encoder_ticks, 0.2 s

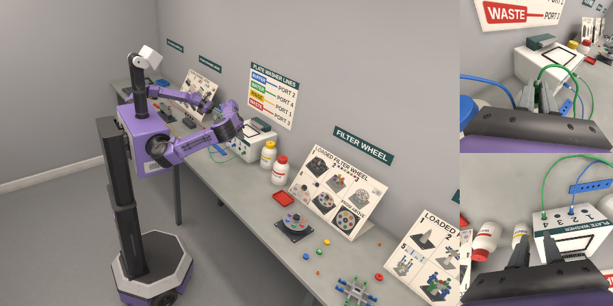R joints 124 30 64 100 75 78 -141, 562 -87 222, 38 4 -92, -11 99 0, 30. L joints 89 73 80 100 139 25 -69, 623 251 186, 64 -67 -37, -73 -69 0, 14. Torso joints 780. Base. Camera -255 -1340 1108, 43 71 -56, 87 -49 5
3455,2395,2771,3191,2905,2933,439,30,3061,2876,2956,3182,3626,2333,1261,14,780,0,0,2048

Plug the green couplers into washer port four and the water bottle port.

3455,2396,2770,3194,2904,2932,441,30,3060,2878,2958,3185,3627,2333,1259,0,780,0,0,2048
